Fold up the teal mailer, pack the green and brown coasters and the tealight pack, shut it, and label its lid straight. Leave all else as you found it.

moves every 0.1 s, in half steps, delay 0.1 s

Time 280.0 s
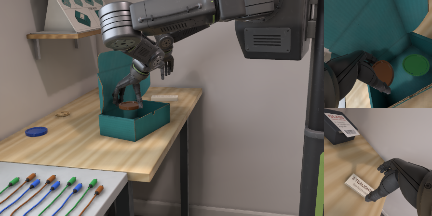C516 R500584664500600500508500600075t512495604i517583606m503583606r489584602l477583588e569511637 L471587559501600500587499451071t512504605i518421606m504421605r490424602l477423591e476516477

hold
hold
hold
L501498496
L499498496
hold
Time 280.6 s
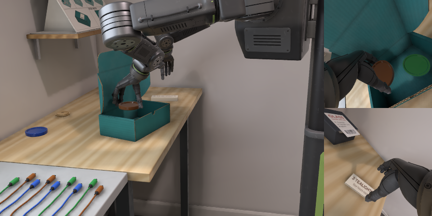C516 R500584664500600500508500600075t512495604i517583606m503583606r489584602l477583588e569511637 L470587559500600500587500451071t513504605i518421606m504421605r490424602l477423591e476516477

hold
Lt499488502
hold
R501498497
L499518498
L496552501500502500500
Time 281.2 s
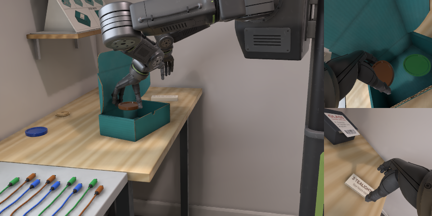C516 R500584664500600500508500600075t512495604i517583606m503583606r489584602l477583588e569511637 L470587559500600500587500451071t512505605i518421606m504421605r490425602l477423591e476516477

L496578501500504500500
L496584501e513544519
L500572500
L501552497
L503536497
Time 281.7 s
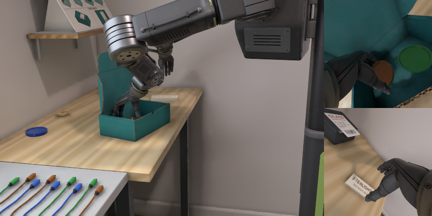C516 R500584664500600500508500600075t512495604i517583606m503583606r489584602l477583588e569511637 L469603559500600500586500449071t512505605i518421606m504421605r490425602l477423591e478524480

L503528497
L501520497
hold
hold
hold
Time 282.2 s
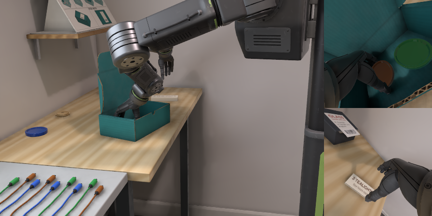C516 R500584664500600500508500600075t512495604i517583606m503583606r489584602l477583588e569511637 L469608559500600500586500449071t512505605i518421606m504421605r490425602l477423591e479528481

Lt500490502i499505501m500505501
L501500497t500497501i500502500m500502500
Lt500501500i500499500m500499500r500499500l500499500
Lt500501500i500499500r500498500
Lt500501500i500498501m500498500r500497500l500498499
Lt500502500i500498500m500497500r500497500l500497499
Lt500503499i500497500m500496500r500496500l500496498
